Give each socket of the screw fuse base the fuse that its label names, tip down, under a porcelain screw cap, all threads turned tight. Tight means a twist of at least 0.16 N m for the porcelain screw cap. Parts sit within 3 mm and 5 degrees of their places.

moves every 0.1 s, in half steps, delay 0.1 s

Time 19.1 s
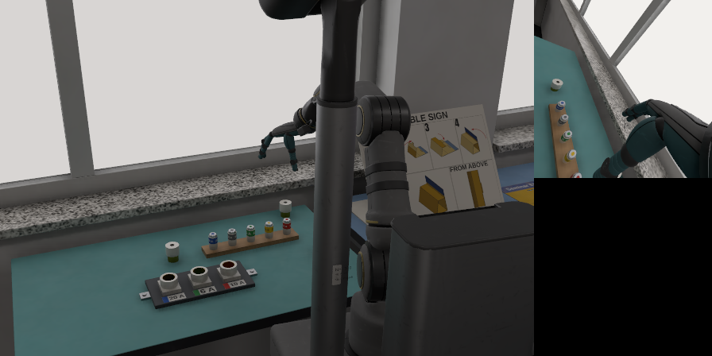C523 R508645604489599501420491560081t513490603i520589604m505590605e550587514

R521582510501490484500
hold
R505518502
hold
hold
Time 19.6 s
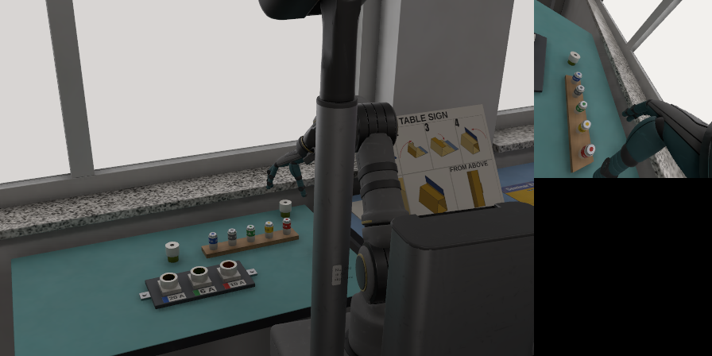C523 R512662606500600500416499554081t513490603i520589604m505590605e547592520

hold
Ri500499500
R502504499t500506501i500491501m500494500
R502510499t500511501i500486501m500488500
R502518499t500512501i500486501m500488500
R500526500t500512500i500488500m500488500
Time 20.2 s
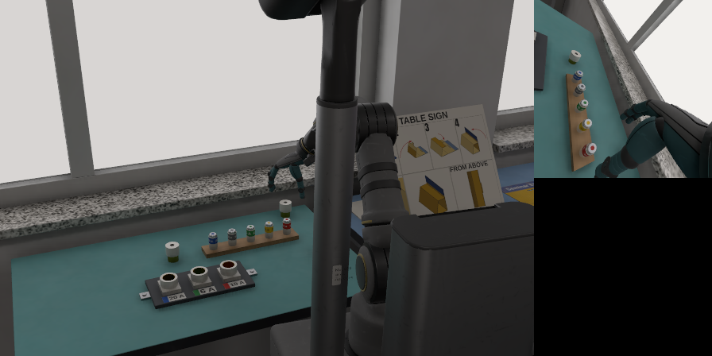C523 R512663606500600500416500554070t513497605i520578605m505581605e547592520

R500532500t500511500i500489500m500488500
R501538502t500512500i500490500m500488500
R503538501t500511500i500495500m500489500
R503536501t500504500i500496500m500495500
R502532499499500498500t500503500m500497500
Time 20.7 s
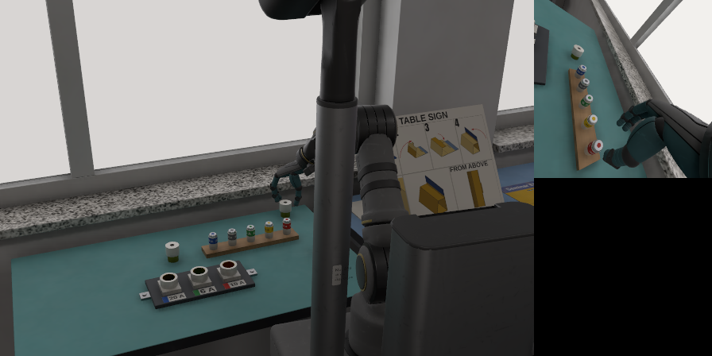C523 R512670606500600500416500554038t513514605i520564606m505564605e547593522

R500526500t500502499i500497499m500498499
R500520500t501513497i500493498m500493498
R500514500t500501500i500499500m500499500
Ri500502501m500501501
R502504499i500504501m500503501
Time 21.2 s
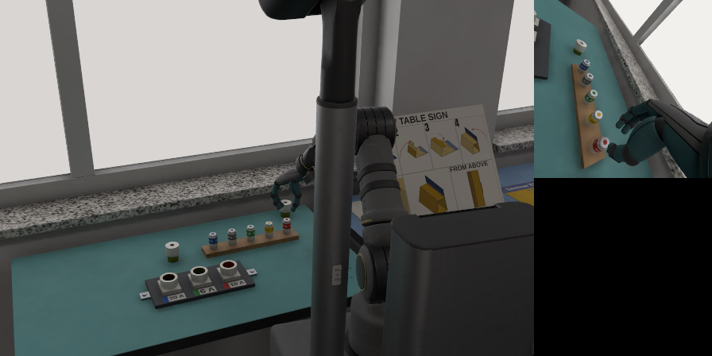C523 R512674606501600500416501554027t513520604i520559605m505560605e547595524

hold
hold
hold
R502514499
R504528498t500501500
R504544498t500505499i500497499m500498499
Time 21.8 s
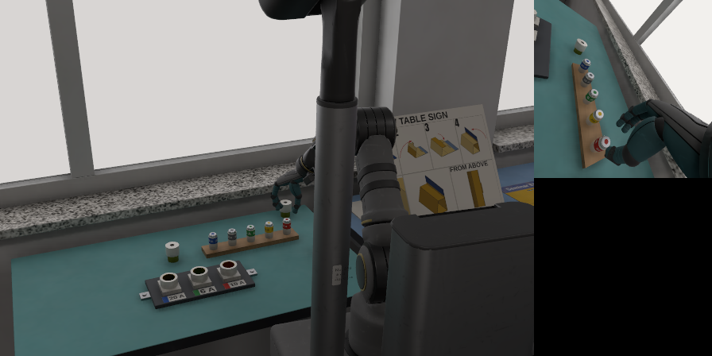C523 R512676606501600500416501554033t513516604i520562605m505562605e547595525

R504552498t500503500i500498500m500498500
R504548498t500505500i500495500m500495500
R501538497
Rt500504500i500495500m500495500
R500512500t500504500i500495500m500495500
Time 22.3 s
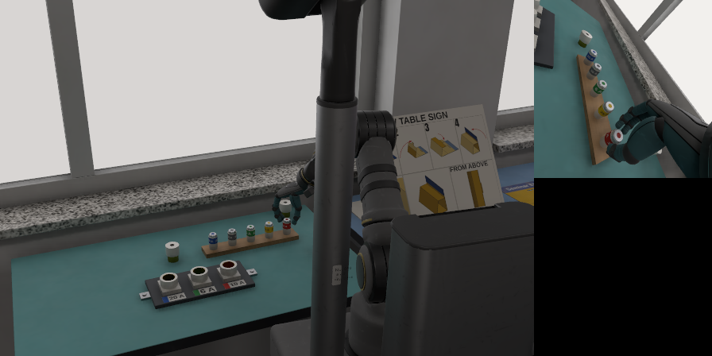C523 R513684605501600500416501554024t513521604i520558605m505558605e548598527

Rt500504500i500495500
Ri500495500m500495500
Rt500499500i500495500m500501500
Rt500503499i500499499m500499499
R502496499t500508498i499498499m500497499
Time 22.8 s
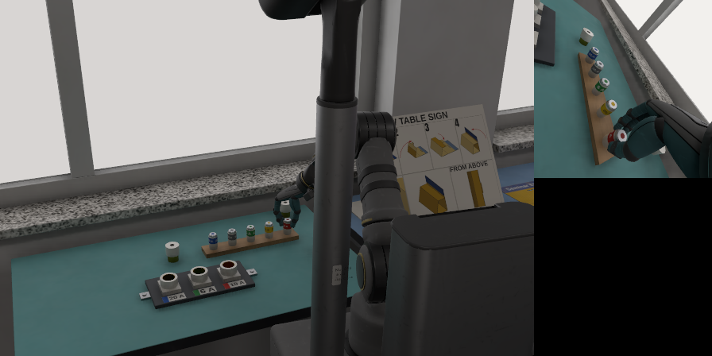C523 R513685605501600500416501554016t513524605i520552606m505553606e548598527

R502474499501496502500t501511497m500496498
R499448498501490502500t501507498m500497499
R492420488500484500500i500496499m500496499
R479408472498478501500
R453420438498474501500t500507499
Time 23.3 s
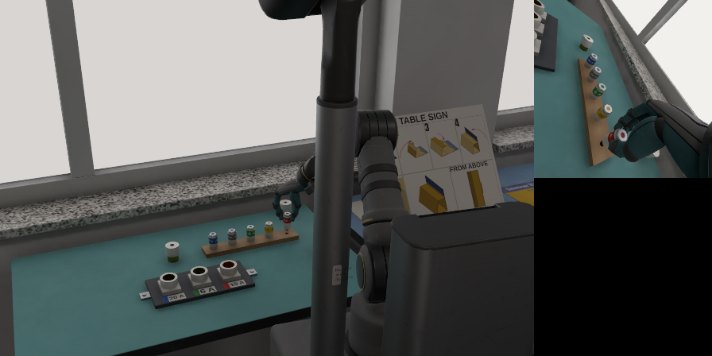C523 R512679605500600500414500551015t513526604i520553605m505554605e548596526

R430442405498470501500
R408468376500468500500t500509498m500495498
R396484360500468500500t501510497i499495499
R393494355500468500500
R392498353499468498500i499495498m499494498
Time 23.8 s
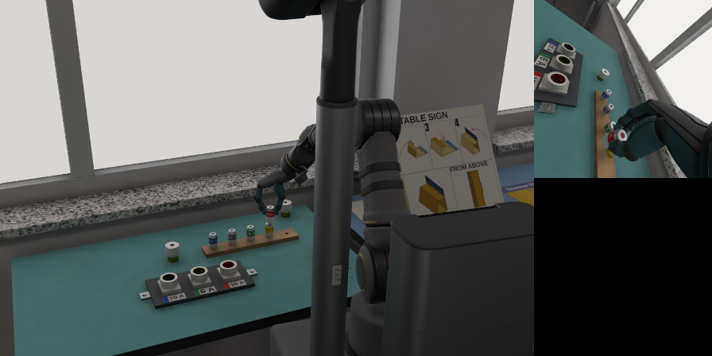C523 R499668588500600500406500534014t513526604i520552605m506553605e546588514

R395504358497470499500
R405512369498474501500
R426526398498480501500
R452536432498484501500
R476534465
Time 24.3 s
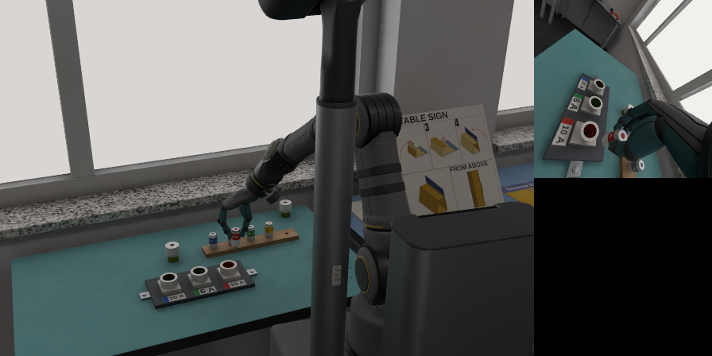C523 R480670561500600500401500516014t513526604i520552605m505553605e543583504

R490526485
R497516495
hold
R501504502
R501502502
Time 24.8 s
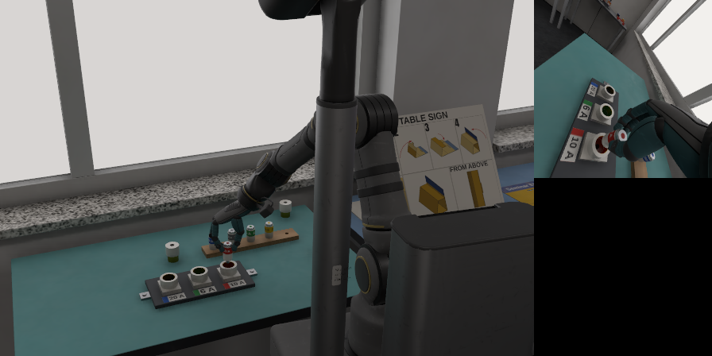C523 R477675557500600499401500511014t513526604i520552605m505553605e542584506

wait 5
R503498501
hold
hold
R501500502502500499500
R501506502
R503510501504500498500
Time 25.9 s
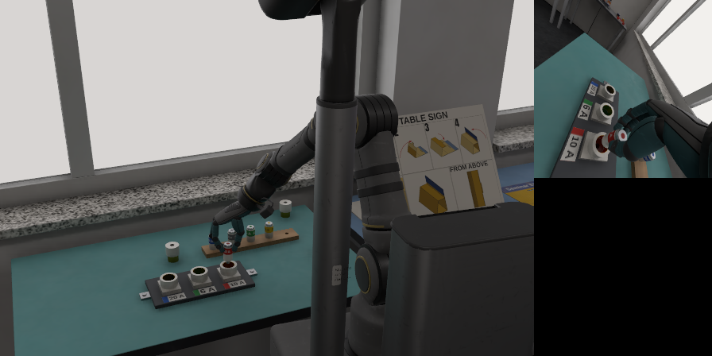C523 R477675557500600500401500511014t513526604i520552605m505553605e542584506

R503514501504500498500
R503514501
R503514501
R501514502
R501514502
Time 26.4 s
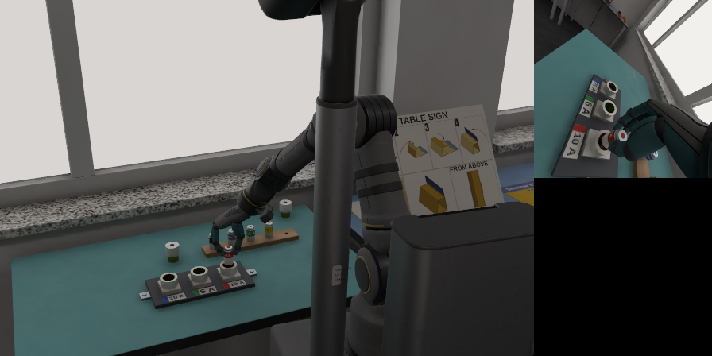C523 R477678557501600502401501511014t513526604i520552605m505553605e542584507

R501514502
R503514501
R502514499
R502514499
R500514500
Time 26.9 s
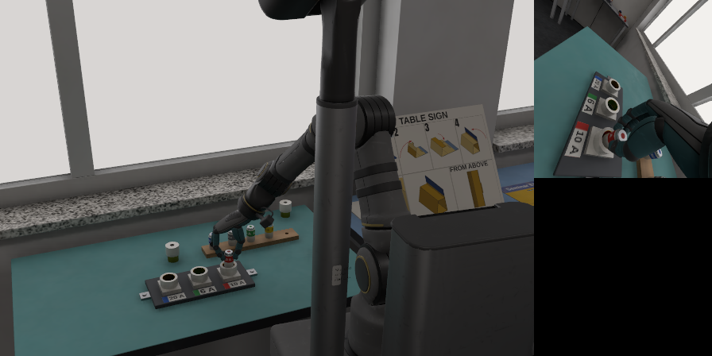C523 R477681557501600502401501511014t513526604i520552605m505553605e542585508

R500514500e492504506
R501512502
hold
hold
hold
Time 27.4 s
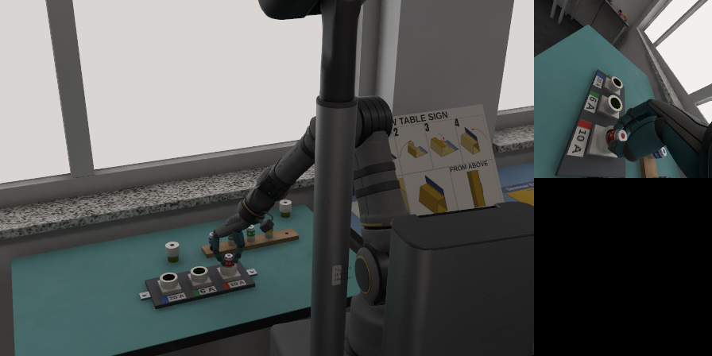C523 R477683557501600502401501511014t513526604i520552605m505553605e541586510

hold
Rt500505499i499498500m500497499
R500498500t500499500i500499500m500499500
R500496500i500501500m500501500
R502492499t500499500i500502500m500502500
R503472501t500499500i500503500m500503500
R505450509500502500500t500498500i500503500m500503500
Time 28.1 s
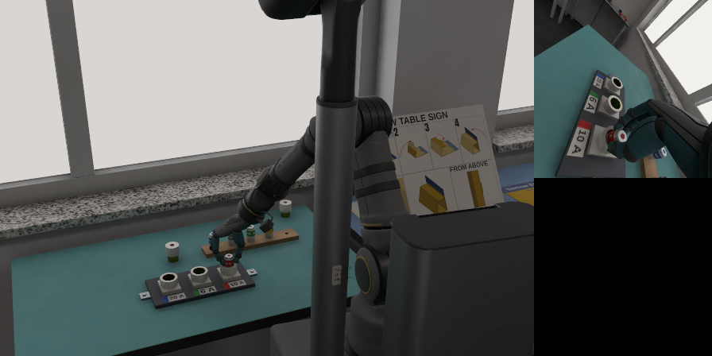C523 R477683557501600502401501511018t513524605i520553605m505555606e541585509

R512440537500506500500t500493500i500507500m500507500
R523444571498508501500i500507500
R537464613498510501500
R548484648498510501500
R555500663498510501500
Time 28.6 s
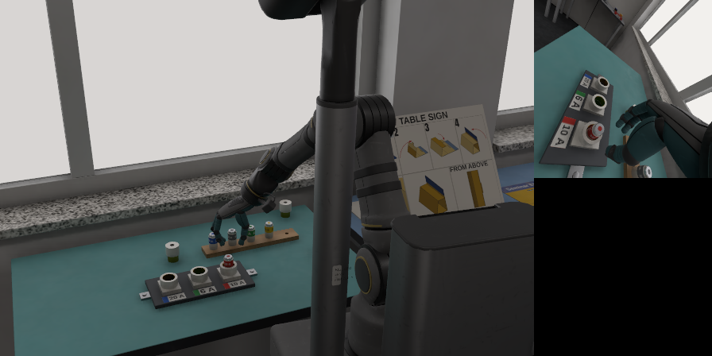C523 R479674565501600501401501515031t513517604i520561605m505562606e541585509

R553508659498508501500
R546510631
R535508596501506502500
R521504559
hold
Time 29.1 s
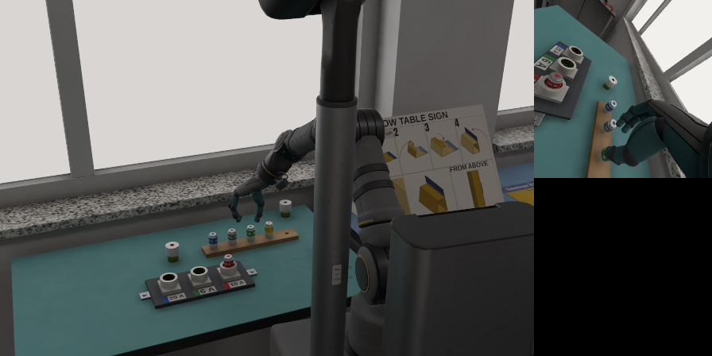C523 R488674593500600499402500519033t513517604i520562605m505562606e541596524

hold
R502500504
hold
hold
R503514501
R503528501t500501500m500499500
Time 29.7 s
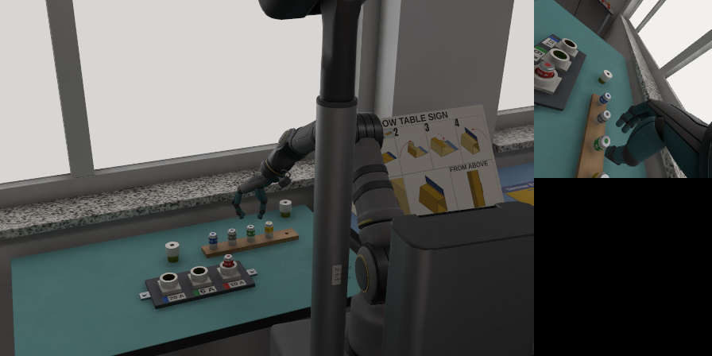C523 R489675597500600500402500521033t513517604i520562605m505562606e541598526

R503544501i500499500
R503550501t500503500i500497500m500496500
R502546499t500505500i500495500m500494500
R502536499i500495500
R502522499t500504500i500495500m500494500
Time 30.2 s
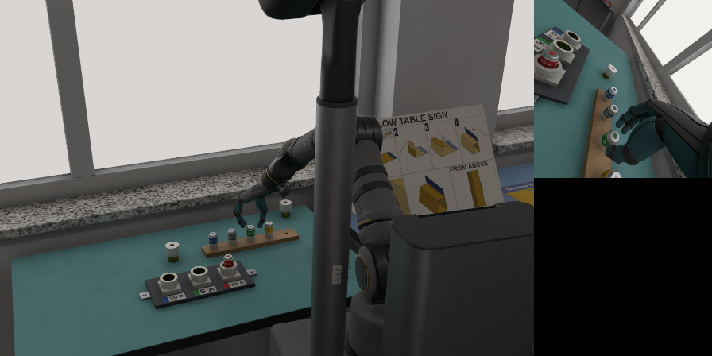C523 R490682597500600500402500521027t513519604i520559605m505559606e541601529

Rt500504500i500495500m500494500
Rt500504500i500495500m500494500
R500502500t500504500i500495500m500494499
Rt500501500i499499500m500498499
Rt500506498i499498499m500498498
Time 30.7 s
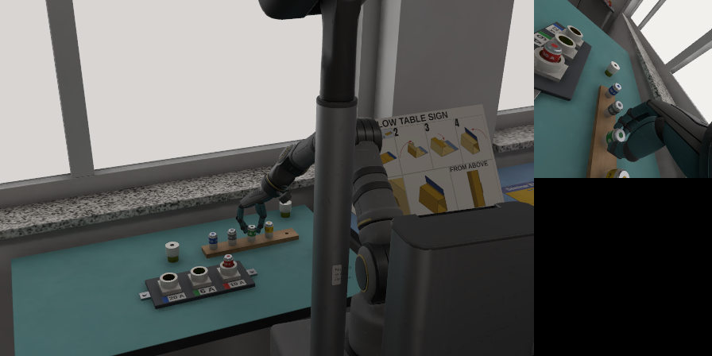C523 R490685597500600500402500521016t513524605i521553606m505551606e541602530

R503498501t500510497i499496498m500496498
R503478501500498500500t501511497i499495498m500495498
R500452500i499494498m500494498
R495422491500494500500t501510497
R486406476500492500500
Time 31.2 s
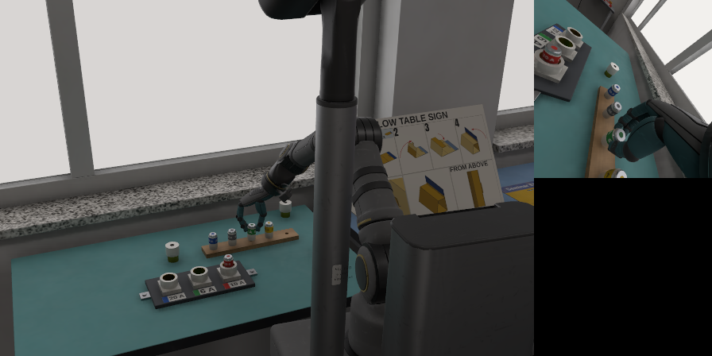C523 R490683597500600500402500520014t513525604i520553605m505551605e541601529

R466418446500492500500m500495498
R445438413499490498500
R425464383499490498500
R415482366500490500500
R410492357498490501500
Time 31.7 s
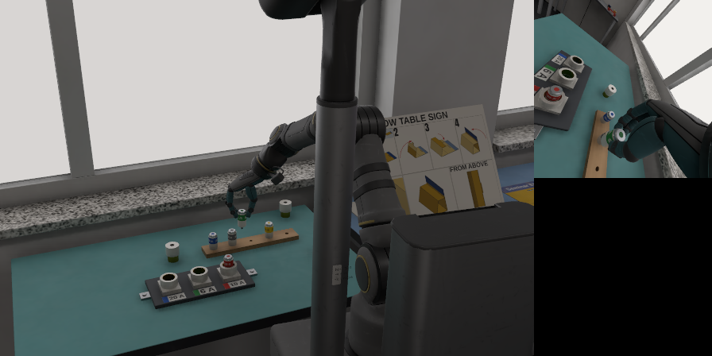C523 R481668583500600500401500514014t513525604i520553605m505550605e540590517

R409498355498490501500
R415506362498490501500
R423514373500492500500
R442526404500492500500
R463534436
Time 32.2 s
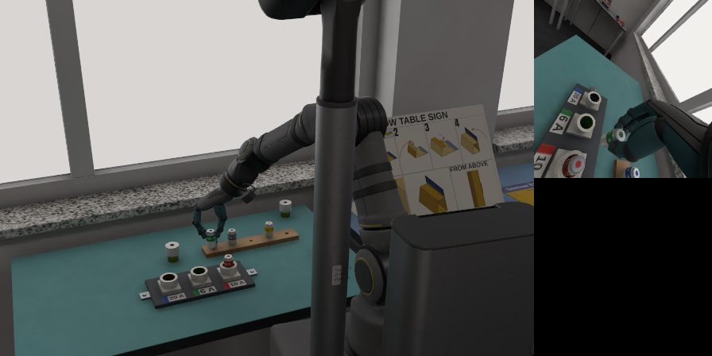C523 R466669559500600500400500509014t513525604i520553605m505550605e538585508

R481532467
R493526486e488506504
hold
R500508500
hold
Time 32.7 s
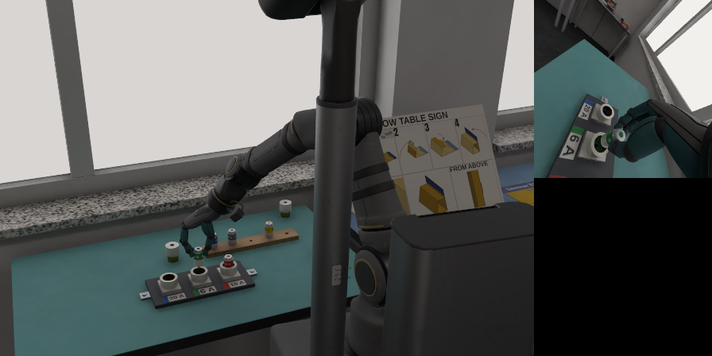C523 R461674551500600500400500506014t513525604i520553605m505550605e535586507

hold
hold
hold
R503502501
R502506504
R502510504
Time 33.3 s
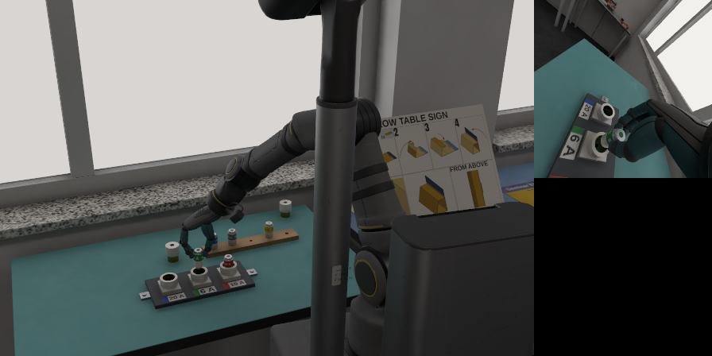C523 R461675551500600500400500506014t513525604i520553605m505550605e535586507

R502512504
R502514504
R504514503
R503514501
R503514501
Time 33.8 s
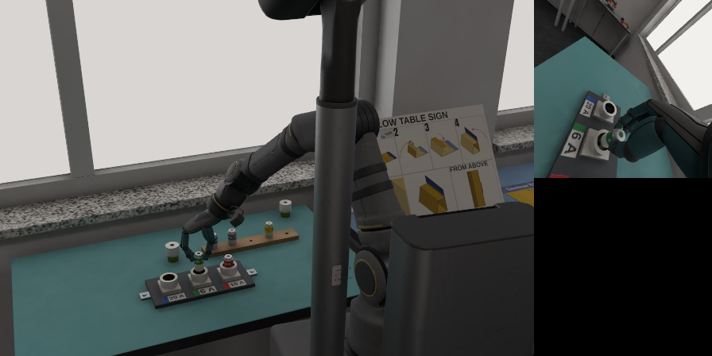C523 R461678551500600500400500506014t513525604i520553605m505550605e535587509

R501516502
R501516502
R501516502
R502514499
R502514499
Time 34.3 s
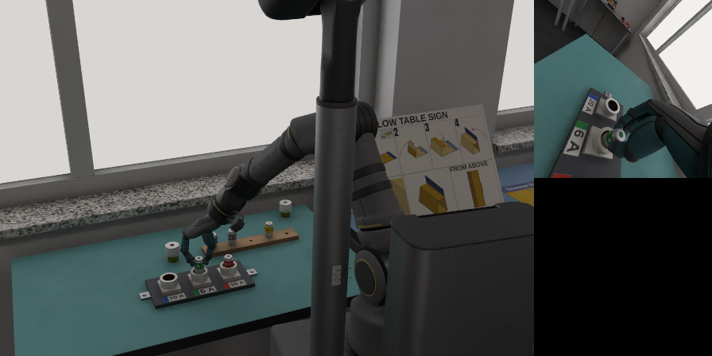C523 R461681551500600500400500506014t513525604i520553605m505550605e534588510

R502514499
R501512502
hold
hold
hold
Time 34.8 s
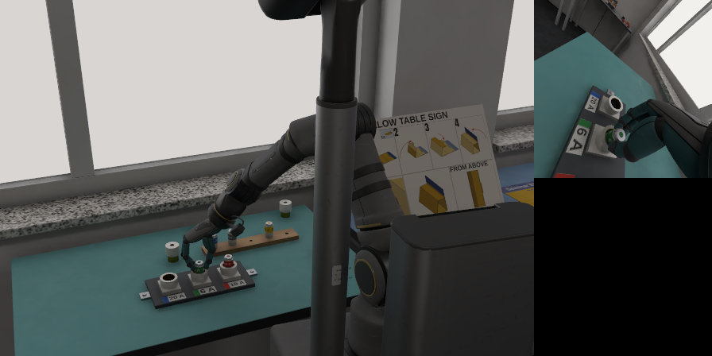C523 R461683551500600500400500506014t513525604i520553605m505550605e534589512

Rt500508498i500496499m500496499
R502498499t500503500i500499500m500499500
R502496499t500499500i500501500m500501500
R502492499t500499500
R501474502500502500500t500498500i500502500m500502500
R502454508500504500500t500498500i500503500m500502500
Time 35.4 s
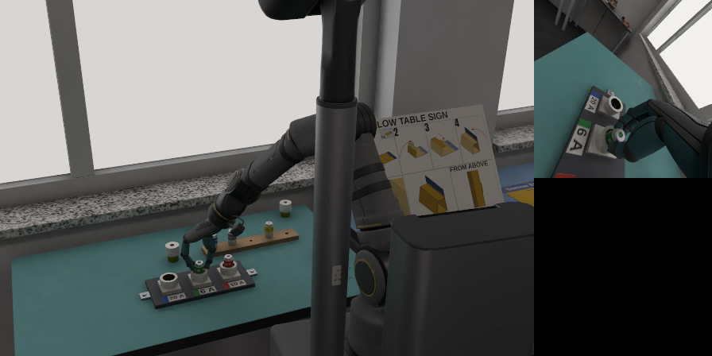C523 R461683551500600500400500506017t513523604i520554605m505552606e534588511

R506444530500508500500t500495500i500506500m500507500
R512446559500510500500t500494500i500506500m500509500
R518464603500512500500i500505500
R521482635500514500500
R525498651500514500500
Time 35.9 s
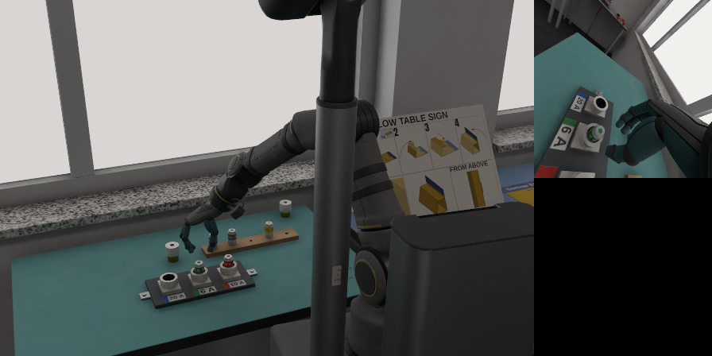C523 R462674558500600500401500511030t513518604i520561605m505560606e535587510

R526506650500514500500
R522508623500510500500
R516506590500508500500
R512504555
hold
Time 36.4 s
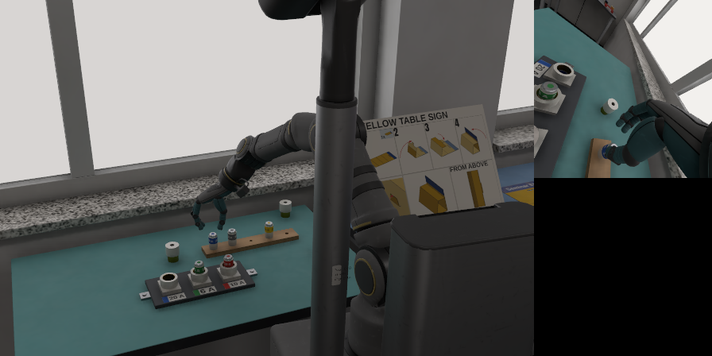C523 R465675584500600499402501519032t513517604i520562605m505562606e532597522

hold
hold
hold
R500500500
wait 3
R502512499
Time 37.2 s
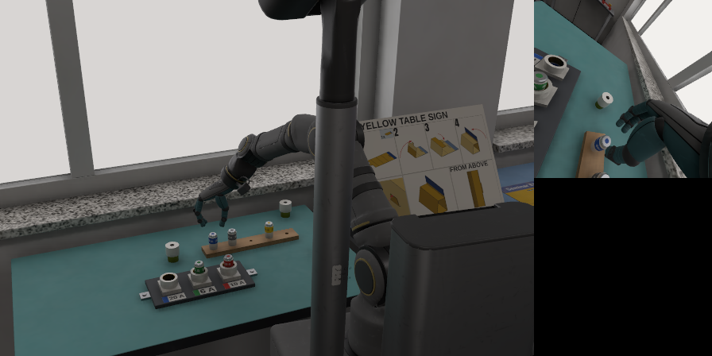C523 R466675587500600500402500520032t513517604i520562605m505562606e532599524

R502526499t500502500m500498499
R504542498t500501500i500499500m500499499
R502550499t500503500i500497500m500496500
R502546499t500505500i500495500m500495500
R502536499i500495500
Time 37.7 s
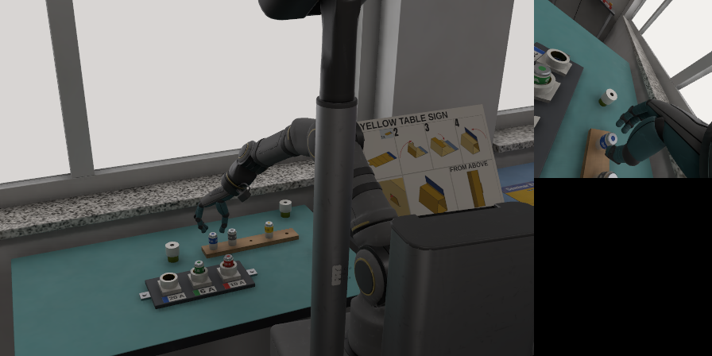C523 R466680587500600500402500520030t513518604i520561605m505560605e531601525

R503522501t500504500i500495500m500495500
Rt500504500i500495500m500495500
Rt500504500i500495500m500495500
Rt500504500i500495500m500495500
Rt500502499i499499499m500499499
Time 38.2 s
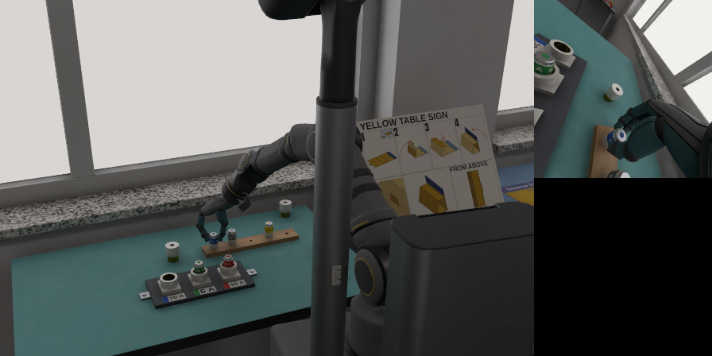C523 R466685587500600500402500520017t513524605i520554606m505553605e531603527

Rt500506498i499497499m500498499
R502496499t501510497i499496499m500496498
R500472500500498500500t501511497i499495499
R499444498i499494498m500494498
R493418486500494500500
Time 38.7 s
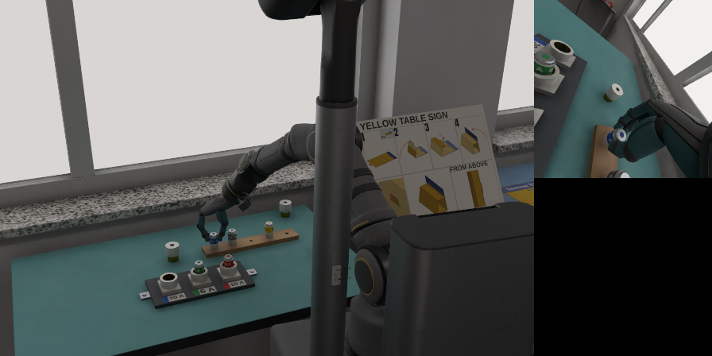C523 R466683587500600500402500520015t513525604i520553606m506552605e531601526

R483406466500492500500
R463420427500490500500
R443444387500490500500e490446431
R428470357500490500500
R420486341500490500500
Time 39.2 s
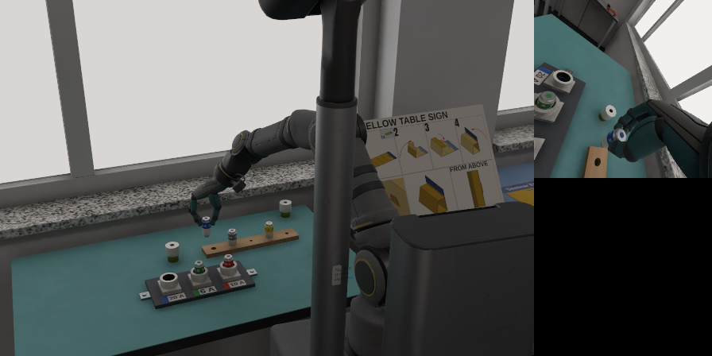C523 R462670578500600500401500515014t513525604i520552605m506552605e532595519

R420500341500490500500
R425510352498490501500
R444524385
R463534422
R481534458500498500500
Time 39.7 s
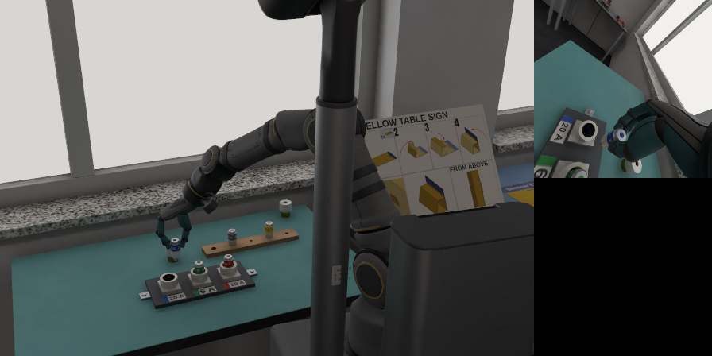C523 R447670550500600500400500509014t513525604i520552605m506552605e528588507

R491526482500498500500
R496516493
hold
R503504501
hold
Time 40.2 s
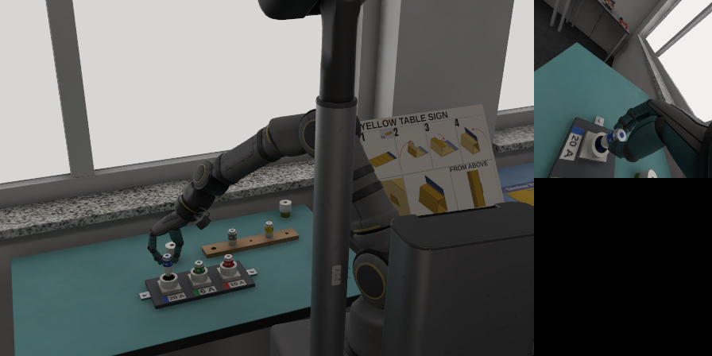C523 R444675544500600500400500508014t513525604i520552605m506552605e527589507

R503500501
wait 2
R501500502
R501506502
R501510502
R504514503
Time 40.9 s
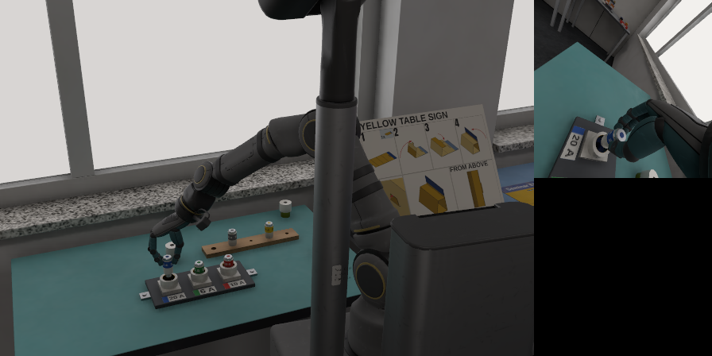C523 R444676544500600500400500508014t513525604i520552605m506552605e527589508

R504514503
R503514501
R501512502
R500514500
R501514502
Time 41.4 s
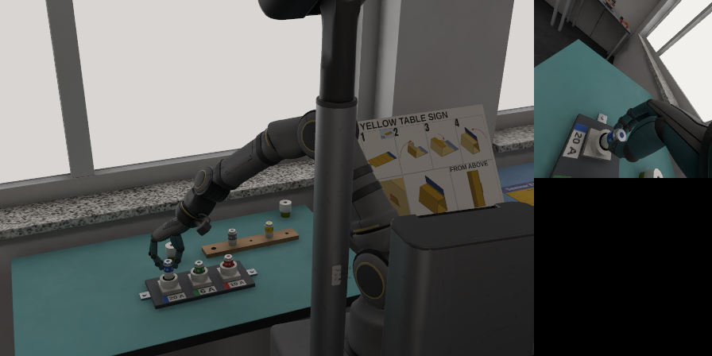C523 R444679545500600500400500508014t513525604i520552605m506552605e526590509

R501514502
R503514501
R503514501
R503514501
R503514501
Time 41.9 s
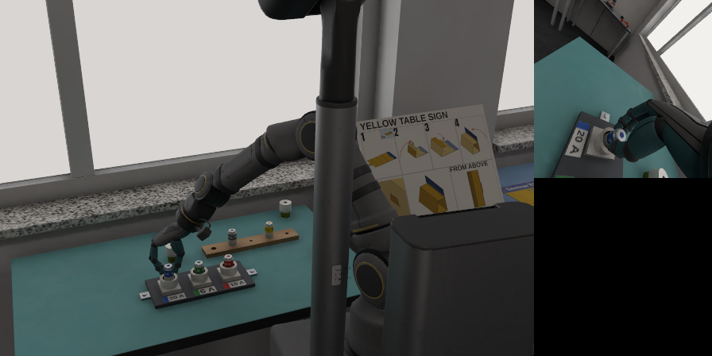C523 R444682545500600500400500508014t513525604i520552605m506552605e526591510

R500512500
hold
hold
R503500501
hold
hold
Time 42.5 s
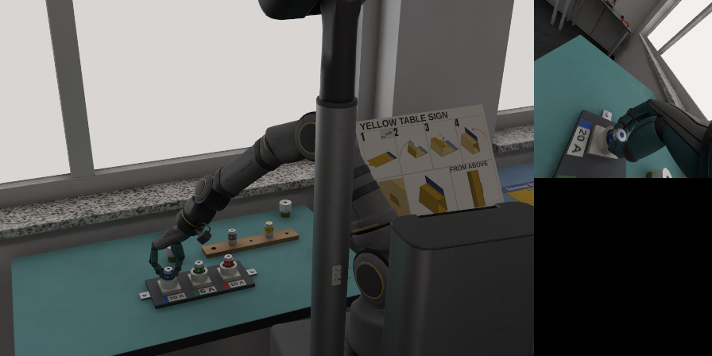C523 R444683545500600500400500508014t513525604i520552605m506551605e525592511

Rt500508498i500496499m499496498
R503498501t500503500i500499500m500499500
R501496502t500499500i500501500m500501500
R501492502t500499500
R501474502t500498500i500502500m500502500
R501454506t500498500i500503500m500503500
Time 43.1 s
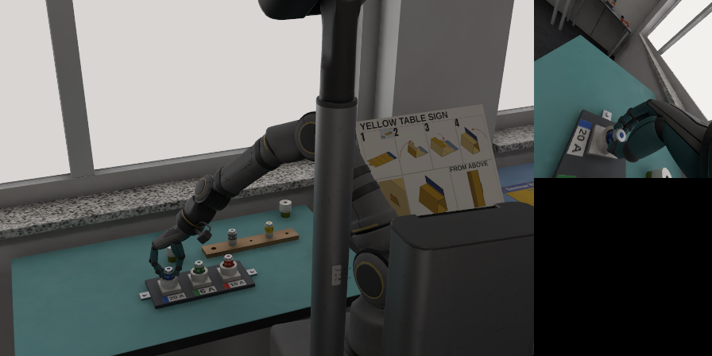C523 R444683545500600500400500508017t513523605i520554605m506553605e525592511

R501440529500498500500t500494500i500506500m500507500
R498440559500496500500t500489500i500511500m500512500
R496456603t500489500i500512500m500513500
R492474636500496500500
R493492651
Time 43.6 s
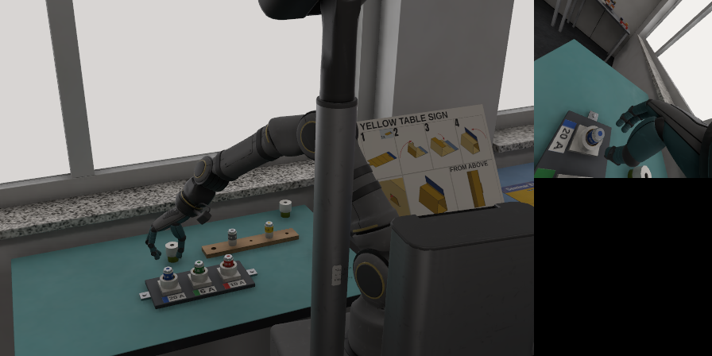C523 R444674552500600500400500506038t513514605i520564606m506564606e526591511

R493506647500496500500
R498518615
R498526577
R501522542
R501514520
